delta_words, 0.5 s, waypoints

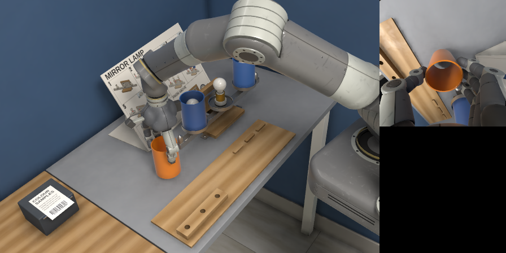R -152 836 964, -2 100 3, -43 -4 90, 74, tips 0 -47 176, 30 41 178, 0 50 178, -30 41 178. Base. Camera 948, -6 62 78, 100 9 0

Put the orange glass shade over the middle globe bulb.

R up 110 close 15t500515498i500495500m500482498r500497499 B500500500
